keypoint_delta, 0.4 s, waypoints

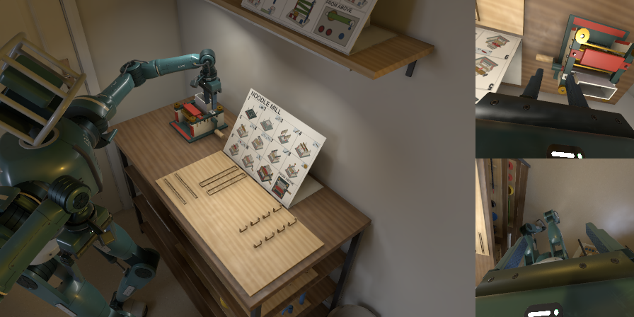R -332 740 510, -1 100 0, -39 0 -92, 110. L -119 873 1370, 1 100 0, -59 0 80, 42. Base. Camera 1854, 0 65 76, 100 0 0

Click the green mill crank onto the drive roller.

R500500500 L435478452473502535529499459 B500500500
